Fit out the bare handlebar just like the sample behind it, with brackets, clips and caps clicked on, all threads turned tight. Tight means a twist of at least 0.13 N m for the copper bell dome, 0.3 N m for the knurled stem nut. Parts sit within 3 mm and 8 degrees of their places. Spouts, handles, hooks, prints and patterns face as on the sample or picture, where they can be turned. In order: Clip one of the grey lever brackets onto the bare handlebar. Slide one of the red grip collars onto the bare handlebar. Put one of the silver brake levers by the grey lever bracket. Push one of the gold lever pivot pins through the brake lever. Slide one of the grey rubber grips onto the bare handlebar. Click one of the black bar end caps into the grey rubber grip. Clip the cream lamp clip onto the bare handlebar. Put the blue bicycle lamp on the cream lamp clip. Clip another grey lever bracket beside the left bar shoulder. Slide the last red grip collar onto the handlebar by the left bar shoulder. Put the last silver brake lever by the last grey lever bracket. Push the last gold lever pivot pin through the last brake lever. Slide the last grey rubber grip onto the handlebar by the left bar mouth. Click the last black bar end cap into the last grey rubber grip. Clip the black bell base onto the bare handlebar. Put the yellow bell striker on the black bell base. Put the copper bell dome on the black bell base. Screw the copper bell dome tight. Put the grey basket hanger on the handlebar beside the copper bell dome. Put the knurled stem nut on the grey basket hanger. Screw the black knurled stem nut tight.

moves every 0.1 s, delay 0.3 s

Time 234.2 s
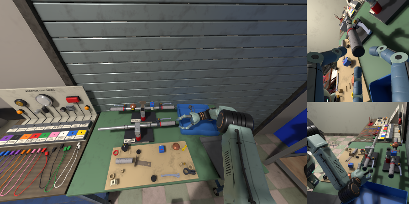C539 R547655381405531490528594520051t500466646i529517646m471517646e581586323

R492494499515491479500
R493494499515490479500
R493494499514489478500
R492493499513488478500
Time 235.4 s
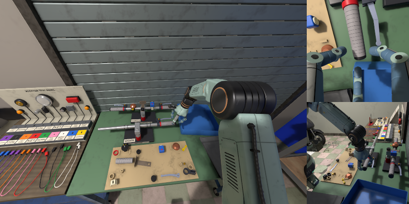C539 R539649380472596498555517582051t500466646i529517646m471517646e553543307

hold
hold
hold
R502512501
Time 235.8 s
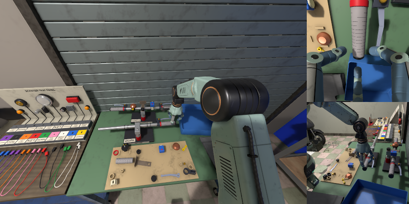C539 R535646379500600502540498592051t500466646i529517646m471517646e544540304

R504523503
R504525503
R502519502
R501511500
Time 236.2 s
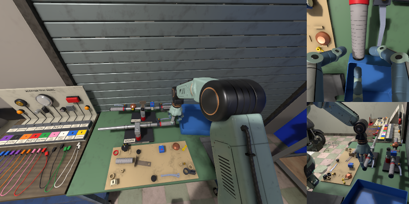C539 R536650380500600501540499591051t500466646i529517646m471517646e544541305

R500504499
hold
hold
Rt500504500i496497500m504498500
